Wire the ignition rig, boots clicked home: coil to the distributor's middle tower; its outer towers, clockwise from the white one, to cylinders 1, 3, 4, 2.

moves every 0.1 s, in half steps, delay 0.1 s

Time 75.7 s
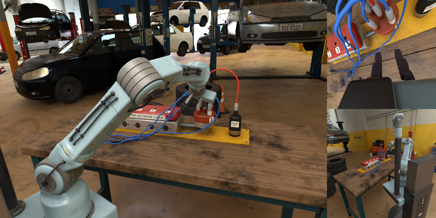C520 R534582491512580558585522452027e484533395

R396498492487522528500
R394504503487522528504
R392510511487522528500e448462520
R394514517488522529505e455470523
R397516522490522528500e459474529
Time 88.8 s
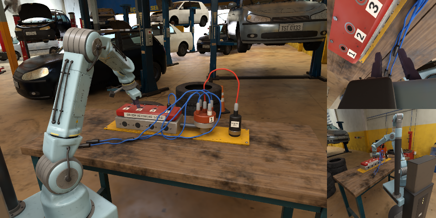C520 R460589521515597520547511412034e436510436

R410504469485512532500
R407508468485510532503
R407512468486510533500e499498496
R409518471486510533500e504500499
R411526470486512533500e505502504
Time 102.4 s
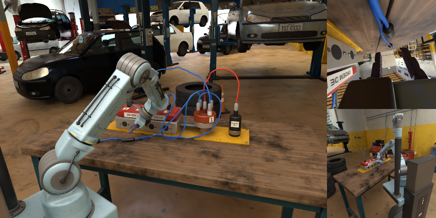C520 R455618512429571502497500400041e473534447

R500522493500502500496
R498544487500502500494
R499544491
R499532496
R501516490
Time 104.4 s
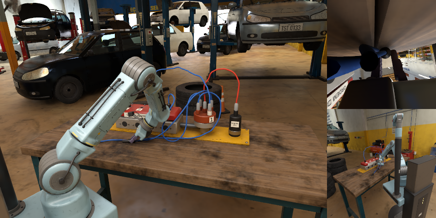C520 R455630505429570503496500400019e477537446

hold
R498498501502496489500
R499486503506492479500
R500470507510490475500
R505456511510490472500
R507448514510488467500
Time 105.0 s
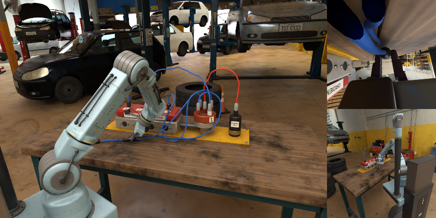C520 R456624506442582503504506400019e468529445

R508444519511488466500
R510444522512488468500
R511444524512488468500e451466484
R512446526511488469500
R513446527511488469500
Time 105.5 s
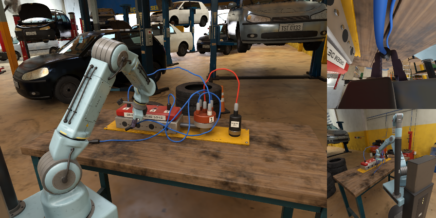C520 R459609512470595507518514403019e453518441

R514448529512488468500
R517450529511488466500
R518452531511488466500
R518454534512488468500
R520456534512488468500
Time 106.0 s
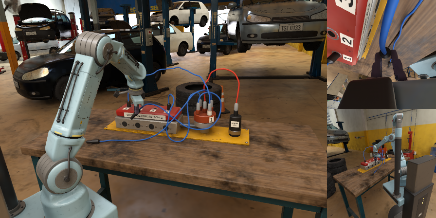C520 R463595520498599516534516407019e442513440

R524458537511488469500
R526464540511488469500
R529468541512488468500
R533474543512488468500
R536482543511488466500
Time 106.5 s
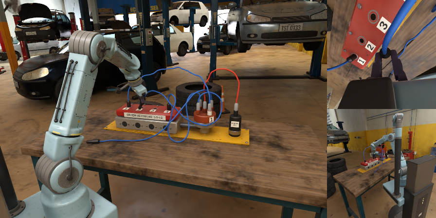C520 R471585531525593528549512414019e438513442

R537496545511488466500
R539506544512488468500
R537516538512488468500
R533524531512488468500
R522522522511490473500
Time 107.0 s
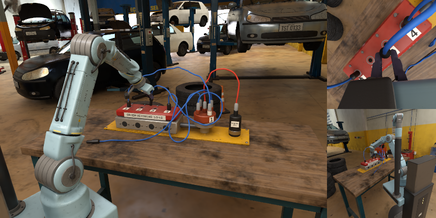C520 R481586542547578541561504421019e436515449

R516518513508492480500
R509512506504496488500
Re501502502
hold
hold
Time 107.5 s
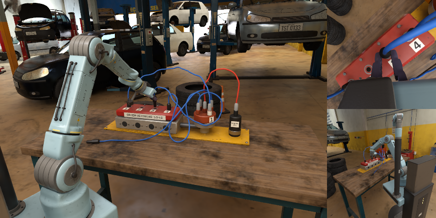C520 R483589544553571546565501424019e434516451

hold
R500504500497500499500
R500508500
R500510500
R499508498
R500508500
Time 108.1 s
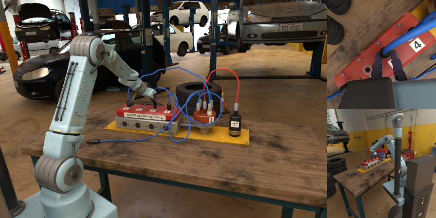C520 R483591544553572545565500424019e434516452

R500508500
R500506500
R500506500
hold
R500504500497500499500
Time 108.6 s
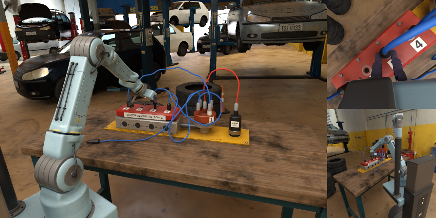C520 R483592544553572545565500424019e434517453

R499500498
hold
hold
R501508497
R502518499
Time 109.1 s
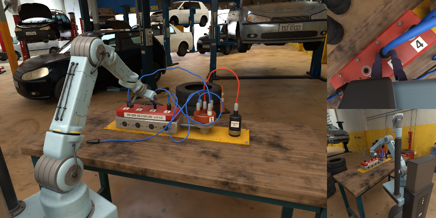C520 R483593544553572545565499424019e434517453

R502524499
R501524497
R501526497
R501530497
R502536499
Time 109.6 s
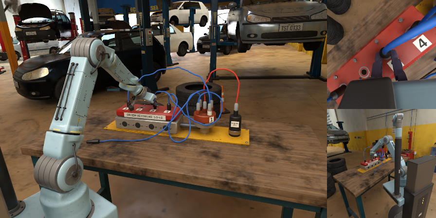C520 R483596544554571546565499424019e434518455

R502534499
R502526499
hold
R502518499
R502510499
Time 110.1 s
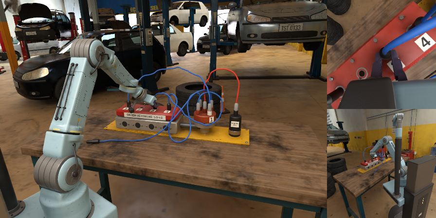C520 R483599544554570546565499424019e433519457

R502504499
R502498499
hold
hold
R501498497500500500510
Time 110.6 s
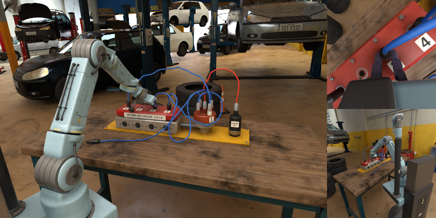C520 R483599545553572545565499424019e434519456

R501498497500500500505
hold
hold
hold
hold
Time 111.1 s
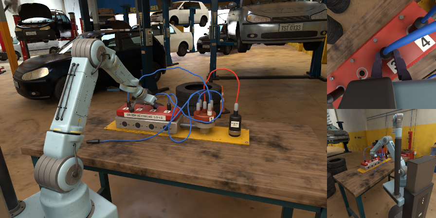C520 R483599544553572545565499424024e434519456

R498498501
R496498505500500500503
R494498502
R493498497
R488492489
R479488483498502501500
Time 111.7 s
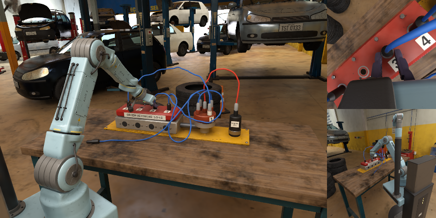C520 R482598544553572545565499424027e434518456

R475486481497504509500
R476488482493506519500
R468488478489510527503
R454490470487512530504
R442494467486512533500
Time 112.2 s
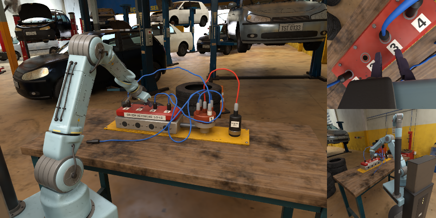C520 R474595538544582537559504420031e434515450

R437500467487510535500
R433506468485512536500
R433510468484512534503
R434514469486512533500
R434518469487512535500
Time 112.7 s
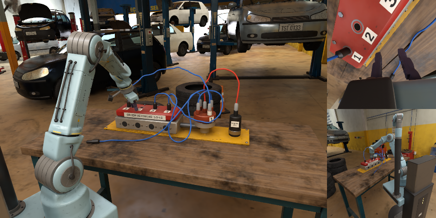C520 R456596529518596522547511413034e435513445

R435520471485512536500
R435522471485512536500
R436526473485512536500e521506503
R435528474486512533504e523508506
R436530473486512533500
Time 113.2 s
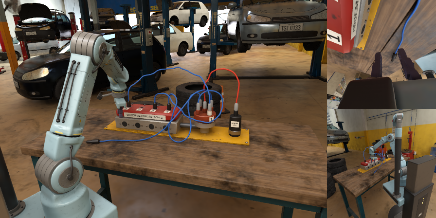C520 R437603521485598509531513406036e439514445

R437530474487512535500
R439534476485512536500
R439536476485514536500
R440538478487514535500
R442540478486512533500
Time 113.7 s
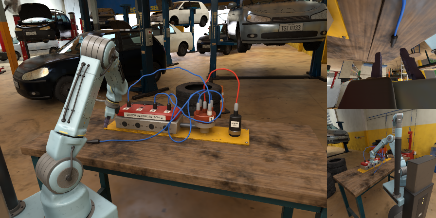C520 R421611515457590502516510402038e444517447

R452542482486512533500
R458540484487512535500
R473534489488510529500
R486528493491508523500
R493516497496504512500
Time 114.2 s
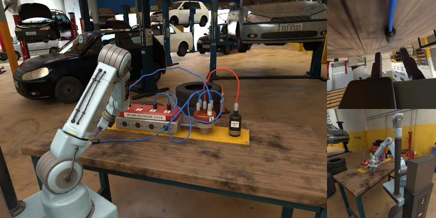C520 R410621511432574498504501400038e456526454

hold
hold
hold
R503524491498502501494
R504544485498504501493
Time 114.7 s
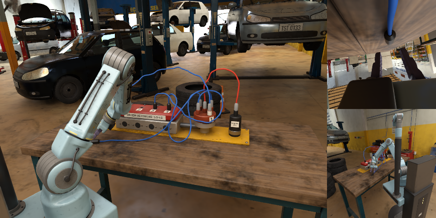C520 R409623511430571498503500400038e459529455

R505542489
R502530496
R500516500
R500506500
hold
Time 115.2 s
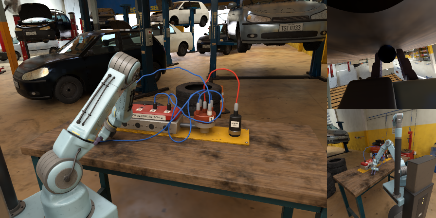C520 R410632509429571499502500400031e463534459

hold
R500500500500500500469
hold
hold
hold
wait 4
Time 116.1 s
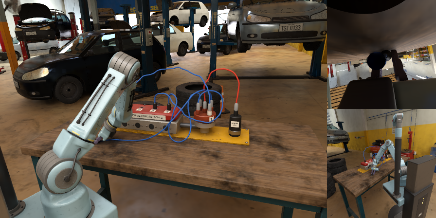C520 R410632509429571499502500400019e463534459

hold
hold
R501488502503496491500
R504474502508494483500
R506460506510490475500
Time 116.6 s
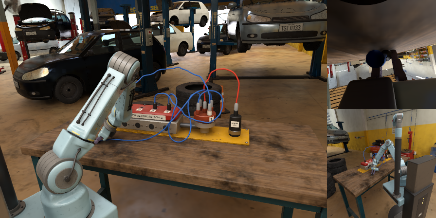C520 R410630509433574499503501400019e459529457

R514452510511488469500
R521444517512488468500
R529442522512488468500
R535444527512488468500
R537448531512490468500
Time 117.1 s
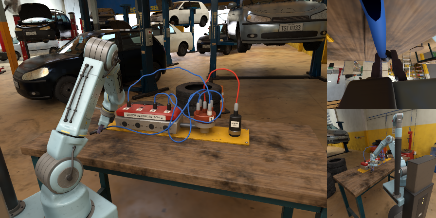C520 R415617513454589501515509401019e444518450

R540450531512490468500e470482479
R541452533512488468500
R545456535512488468500
R543458536512488468500
R546460537512488468500
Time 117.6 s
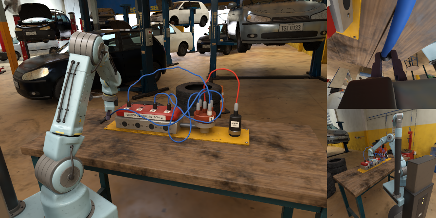C520 R428602522485598509530513406019e434513445

R546462537512488468500
R547466538512488468500
R550468539512490468500
R553470540512490468500
R551472541513488470500
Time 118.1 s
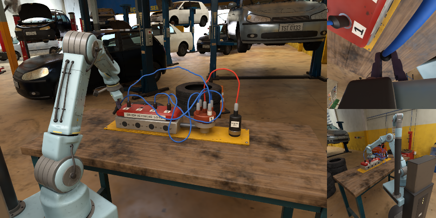C520 R440592531511598519543513411019e431513446

R552478542513488470500
R555482543512488468500
R556488545512488468500
R555494543514490467500
R550502539514490467500
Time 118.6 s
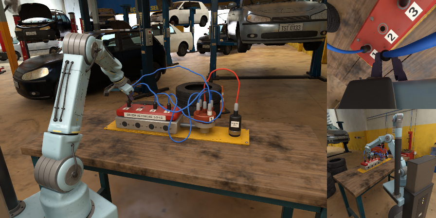C520 R456586544538586534557507418019e429515451

R543510536512488468500
R532516527511490473500
R521518517508492480500
R510510508504496488500
hold
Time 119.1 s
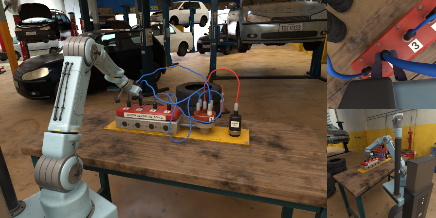C520 R465588552554571545565500424019e427517456

R499502498
hold
hold
hold
R500506500
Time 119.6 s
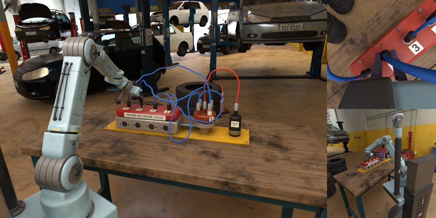C520 R465589552555570545565499424019e426517456

R500510500498500501500
R500510500
R500506500
R500508500
R500508500
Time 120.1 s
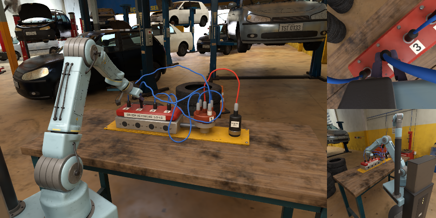C520 R465591552554571545565499424019e426517457

R500508500
R500506500
R500506500
hold
hold
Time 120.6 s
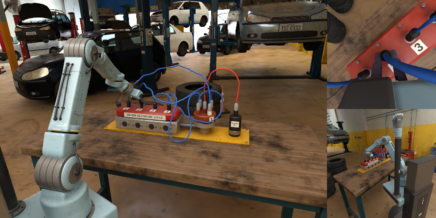C520 R466592552555571545565499424019e426518458

hold
hold
R499498498
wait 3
R499508498
R499518498
R499524498
R499526498e508506509
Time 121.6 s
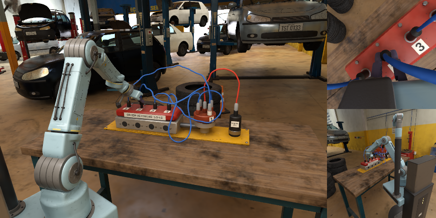C520 R466594552555570546565499424019e426518458

R499528498
R499530498
R499536498
R499534498
R499526498
